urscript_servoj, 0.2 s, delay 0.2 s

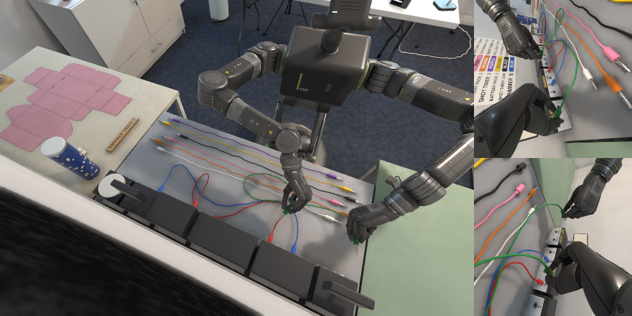R joints 117 24 -99 98 55 -51 7, 639 1 101, 62 -23 -75, 35 94 0, 2, tips 15 35 124, 16 59 125, 7 45 65, -10 42 57, -21 42 52. L joints 126 52 -116 93 109 -28 -63, 666 215 97, 66 9 -75, -13 99 0, 2, tips 16 -34 125, 16 -58 126, 7 -44 65, -10 -42 58, -22 -41 52. Torso joints 136. Base. Camera 870 -75 789, -46 -18 -87, -31 95 -3
servoj([2.0335, 0.4153, -1.7320, 1.7036, 0.9568, -0.8914, 0.1264]) # right
rq_move(251) # right
set_thumb([0.015, 0.035, 0.124]) # right
set_index([0.016, 0.059, 0.125]) # right
set_middle([0.007, 0.045, 0.065]) # right
set_ring([-0.010, 0.042, 0.057]) # right
set_little([-0.021, 0.042, 0.052]) # right
servoj([2.2000, 0.9046, -2.0171, 1.6289, 1.9041, -0.4936, -1.1080]) # left
rq_move(249) # left
set_thumb([0.016, -0.034, 0.125]) # left
set_index([0.016, -0.058, 0.126]) # left
set_middle([0.007, -0.044, 0.065]) # left
set_ring([-0.010, -0.042, 0.058]) # left
set_little([-0.022, -0.041, 0.052]) # left
set_torso([0.136])
set_base([0.000, 0.000, 0.0000])

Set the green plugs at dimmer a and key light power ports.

servoj([1.9686, 0.2212, -1.7483, 1.4027, 1.1074, -0.6829, -0.1588]) # right
rq_move(255) # right
set_thumb([0.017, 0.048, 0.120]) # right
set_index([0.018, 0.047, 0.121]) # right
set_middle([0.007, 0.045, 0.063]) # right
set_ring([-0.010, 0.043, 0.056]) # right
set_little([-0.021, 0.042, 0.051]) # right
servoj([1.9801, 0.8639, -1.7862, 1.4111, 2.1769, -0.6578, -1.6056]) # left
rq_move(255) # left
set_thumb([0.016, -0.040, 0.123]) # left
set_index([0.017, -0.052, 0.124]) # left
set_ring([-0.010, -0.043, 0.058]) # left
set_little([-0.021, -0.041, 0.052]) # left
set_torso([0.134])
set_base([0.000, 0.000, 0.0002])
